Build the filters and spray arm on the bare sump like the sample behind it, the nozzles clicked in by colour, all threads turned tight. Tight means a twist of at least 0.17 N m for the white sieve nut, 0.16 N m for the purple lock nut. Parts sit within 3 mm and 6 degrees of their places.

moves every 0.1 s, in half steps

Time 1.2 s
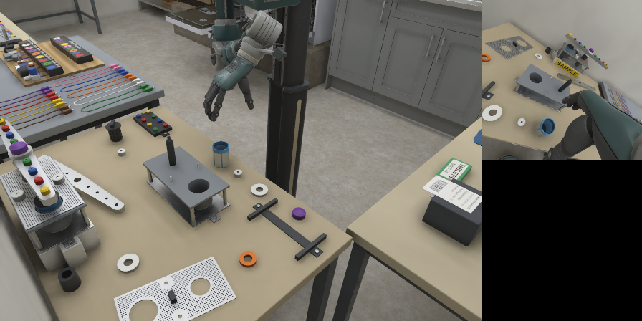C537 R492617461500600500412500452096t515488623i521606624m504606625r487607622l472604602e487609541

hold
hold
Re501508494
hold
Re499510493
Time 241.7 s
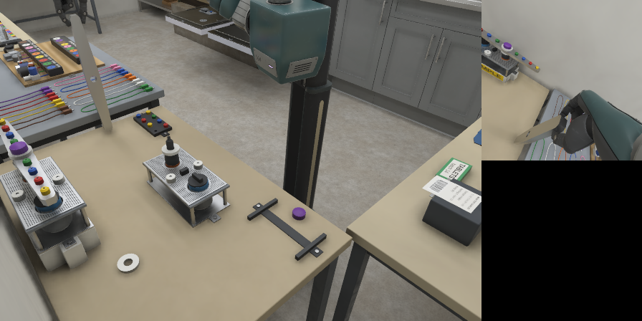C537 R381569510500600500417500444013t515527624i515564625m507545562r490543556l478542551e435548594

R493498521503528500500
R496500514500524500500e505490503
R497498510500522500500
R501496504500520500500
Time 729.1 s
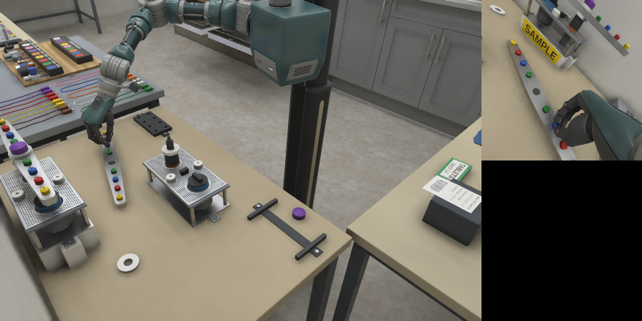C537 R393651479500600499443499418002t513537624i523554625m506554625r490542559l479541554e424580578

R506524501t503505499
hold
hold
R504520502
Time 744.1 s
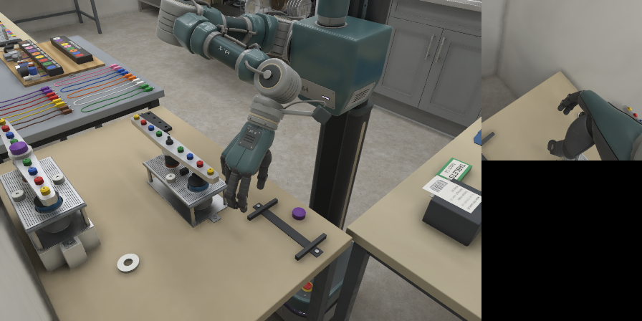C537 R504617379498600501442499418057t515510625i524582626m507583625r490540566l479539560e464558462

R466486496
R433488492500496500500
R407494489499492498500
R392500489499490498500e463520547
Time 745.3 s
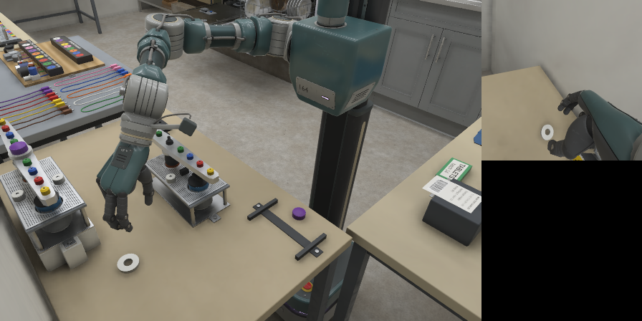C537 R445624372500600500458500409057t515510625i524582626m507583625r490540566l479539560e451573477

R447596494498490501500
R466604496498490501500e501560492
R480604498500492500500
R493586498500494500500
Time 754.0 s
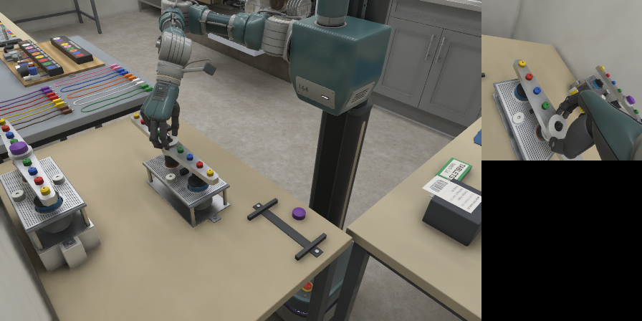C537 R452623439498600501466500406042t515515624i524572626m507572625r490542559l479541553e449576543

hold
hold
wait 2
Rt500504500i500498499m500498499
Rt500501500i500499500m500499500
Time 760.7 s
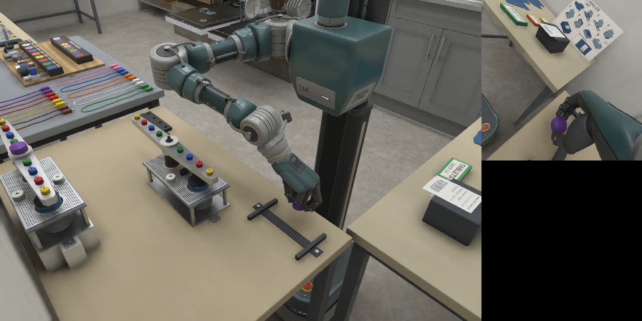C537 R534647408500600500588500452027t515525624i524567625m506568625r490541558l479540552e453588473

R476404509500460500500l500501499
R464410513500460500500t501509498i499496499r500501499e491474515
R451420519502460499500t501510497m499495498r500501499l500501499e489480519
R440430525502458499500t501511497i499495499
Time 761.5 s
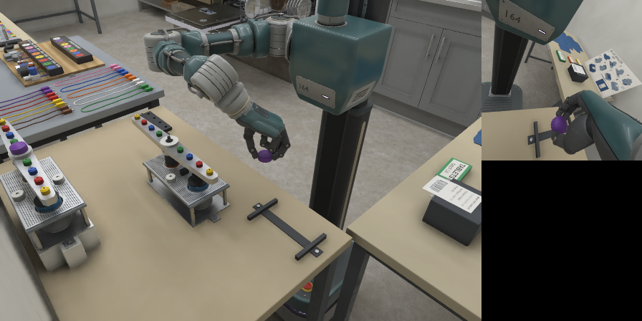C537 R510618417501600499600499509027t515526624i523567625m506568625r490542556l478542551e449582482

R411486535501460502500
R408494535501460502500
R408500535501458502500
R408502535501458502500
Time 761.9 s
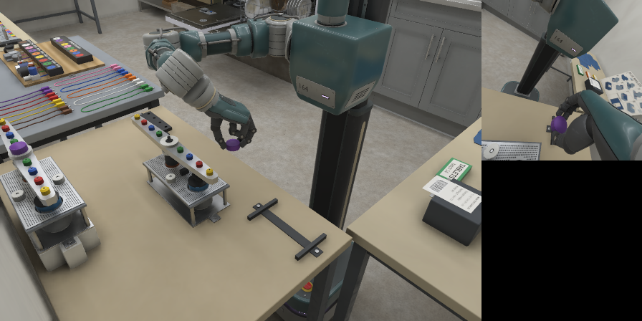C537 R491616424501600499593499537027t515526624i523567625m506568625r490542556l478542551e447584487

R408502535502460503500
R408502535502460503500
R409504537501460502500
R409504537501460502500e501394527
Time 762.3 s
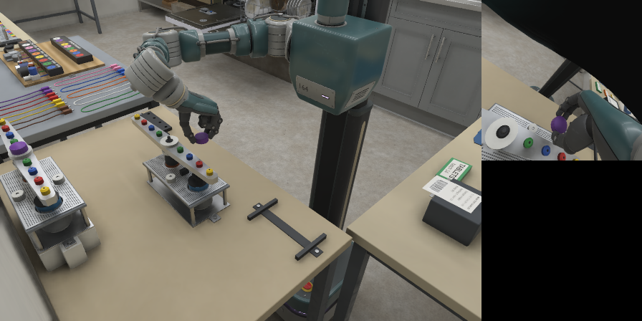C537 R472616432501600500578499563027t515526624i523567625m506568625r490542556l478542551e446583491

R406502536500460503500e506384526
R417498533500464503500e511412517
R434504527501472502500e509450505
R458506515501482502500e507470502
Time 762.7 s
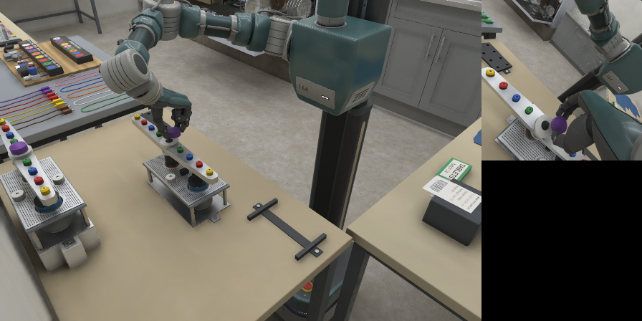C537 R455616438501600500560499580027t515526624i523567625m506568625r490542556l478542551e447563495

R483504508t500508498i500496499e503488500
R498500501t500506499i500497499m500497499
hold
hold
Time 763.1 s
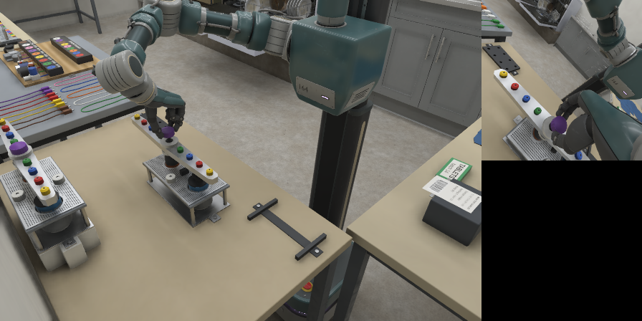C537 R452617439501600500557500582028t515525624i524567625m506568625r490542556l478542551e448562495

hold
R504508502
R504516502e502498499
R504518502e502494496
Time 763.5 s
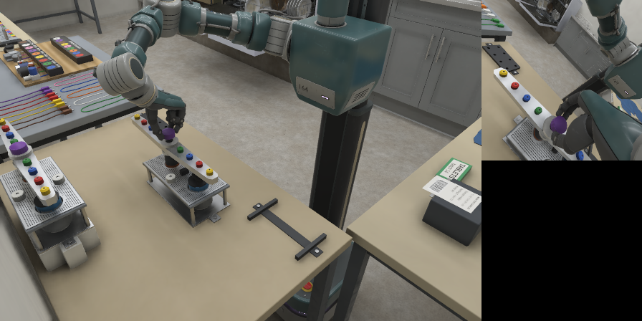C537 R452619439500600500557499582028t515525624i524567625m506568625r490542556l478542551e448562495

R504514499500502500500e503492498
R504508499500520500500e499498506
R503502500498546501500e495504519
R503500500500576503500t500508498m500496499
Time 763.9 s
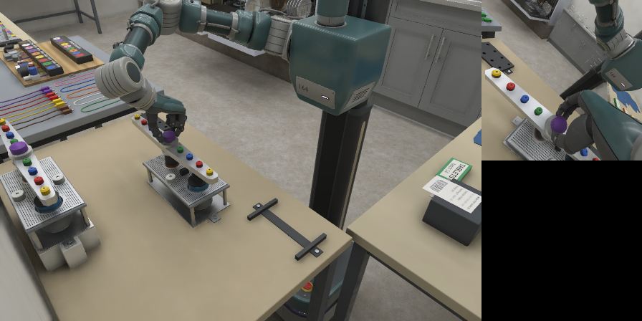C537 R452621440500600500569500572028t515525624i524567625m506568625r490542556l478542551e448561497

R503500500500598500500t501509498i499496500
R503502500500608500500t502511497i499496499m500495498
R504502502500610500500t501510498i499495499e494508589
R506500501500610500500
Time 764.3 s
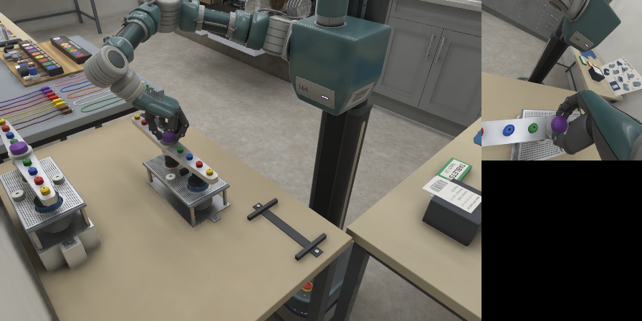C537 R452621440500600500600500508027t515526624i524567625m506569625r490542556l478542551e446563511

R504500499500610500500e507498599
R504502499500610500500
R504502499501608502500t502509498i499497499e521490593
R503502500501608502500t502508498m500496499
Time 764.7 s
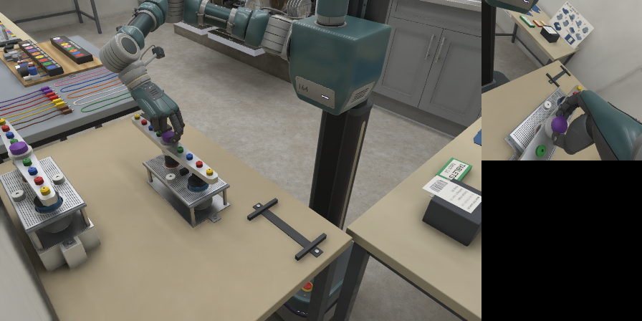C537 R452621440500600500582500442027t514525624i524567625m506568624r490542556l478542551e448562531

R504500499498604501500t502510498i499496499m500495499e529480574
R504500499498594501500t502510498
R504500499500584500500
R504502499500578500500e525452516
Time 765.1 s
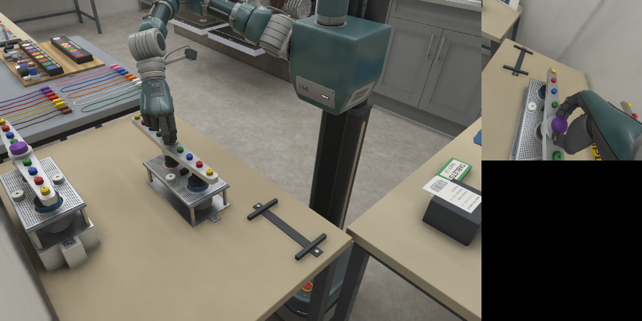C537 R453621440500600500518500402027t514526624i523567625m506569625r490542556l478542551e454556542

R504502499500572500500e522452505
R504500499501568502500e512474498
R503502500503568500500e496502495
R503502500503574500500e484520487
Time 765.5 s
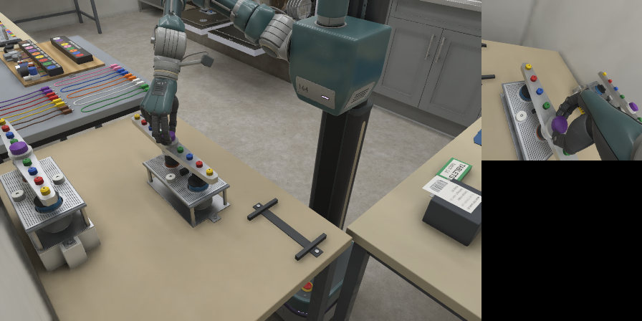C537 R453621439500600500469500405027t514526624i523567625m506569625r490542556l478542551e456550543

R503502500501582502500e478528472
R502502499501590502500e474520452
R502502499503600500500
R502502499503608500500
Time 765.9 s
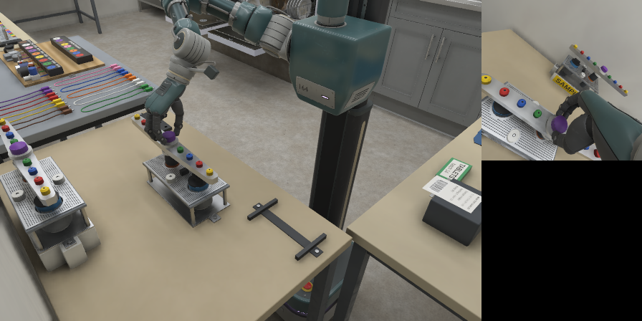C537 R453621439501600499419500441027t515526624i523568625m506569625r490542556l478542551e452552533

R502502499503612500500
R503500500503612500500e504468379
R501500502504612502500
R501500502504612502500e515478394
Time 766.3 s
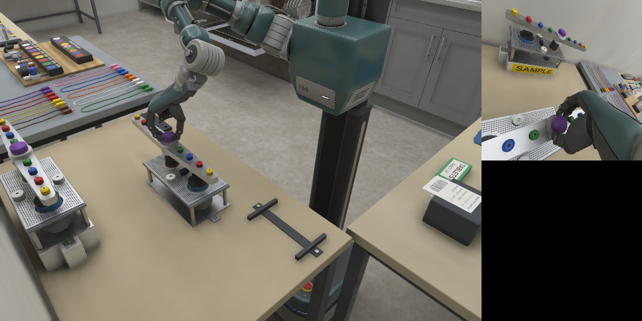C537 R453621439500600499401500515027t515526624i523567625m506569625r490542556l478542551e452546510

R503500500503612500500t502508498e516488408
R503500500501610502500t502510498
R501500502501610502500t502509498e508510440
R503500500500596500500t501510498e515494452
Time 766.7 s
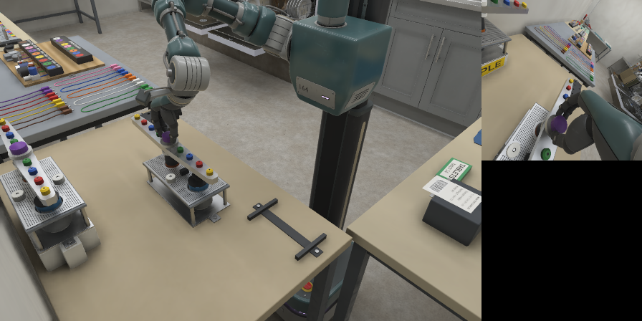C537 R452621439500600500442500581027t516526624i523567625m506568625r490542556l478542551e455545494

R503500500500558500500
hold
Rt501507499i500497500m500496499
hold
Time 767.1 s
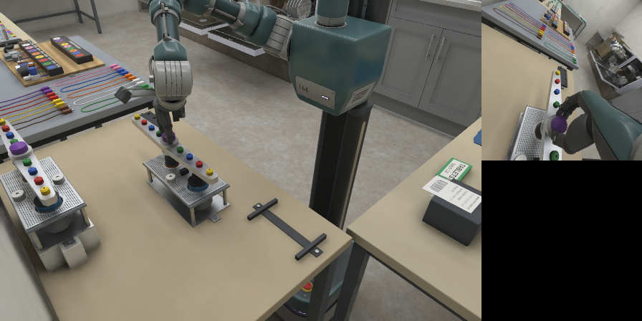C537 R452621439500600500464500593027t516525624i523567625m506568625r490542556l478542551e456544491

R503498500500496500500t501505499i500498500m500497499
R504492499500486500500t500502500i500499500m500499500
R504486499500466500500t500499500i500501500m500501500
R506480501500432500500i499501500m500502500e504478530
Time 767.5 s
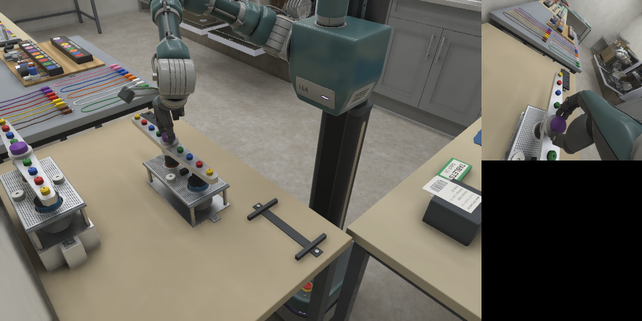C537 R452620439500600500458500591029t516525625i524568626m507569625r490542556l478542551e456543492

R506480501500400500500t499498499i499502499m500502499e503476552
R504488502500386500500t499498500i500502500m500503500e495486571
R503496500499384498500t500495500i500505500m500505500r500499502l500499501e487502587
R503500500499384498500t500496500i500505500r500498506l501497503
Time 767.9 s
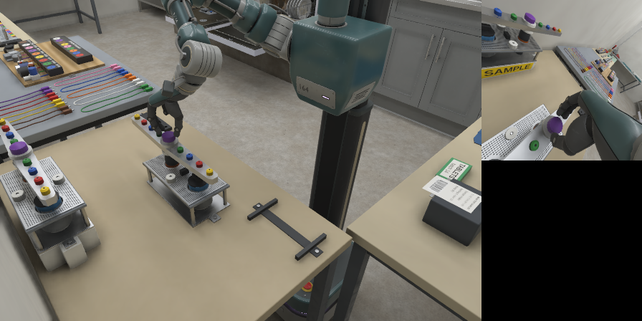C537 R453617439500600500405500533035t515522624i523571626m507572625r490542556l478542551e456539505

R503500500499384498500t500497500i500504500r500499505l500499504e486526614
R503500500499384498500r500499503l500499503
R504500502497386500500r500500502l500501504e496552626
R503500500497392500500r500500502l501499504
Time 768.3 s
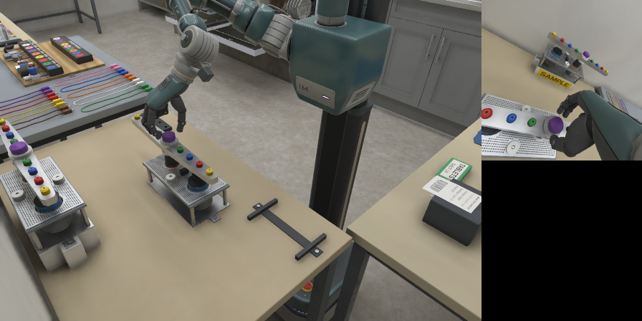C537 R453617440501600500412501452041t515519624i523575625m507575625r490541561l478540555e453547529

R503498500497400500500r500500502l501499504
R502500499499408498500r500500502
R502500499499416498500r500500502
R502500499497420500500r500500502
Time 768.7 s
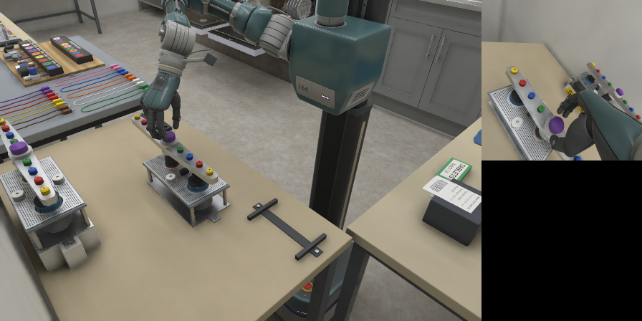C537 R453617440500600501461501408041t515519624i523575625m507575625r490541564l479539559e454557544

R500498500497420500500r500500502e493550521
R500500500499418498500
R500500500500414500500
R502498499498408501500
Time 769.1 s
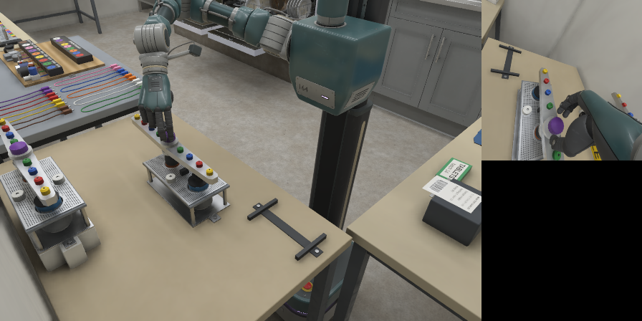C537 R452617440500600500518500402041t515519624i523575625m507575625r490541566l479539559e452565544

R503498500500404500500
R503500500499398498500e475514433
R502500499499390498500
R503500498497384500500e478502402
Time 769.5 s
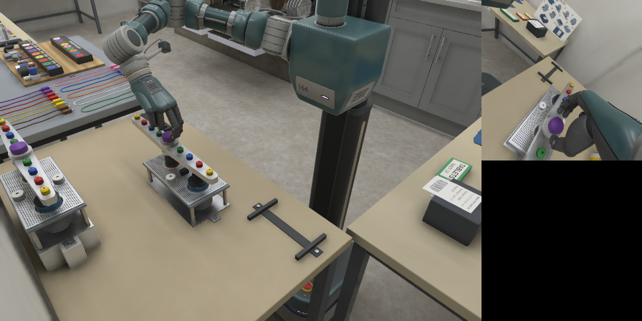C537 R452617440501600500579500438041t515519624i523575625m507575625r490541566l479539559e447568531

R503500498500382500500
R503498498500382500500e492496394
R503500500500384500500
R503508500501404502500
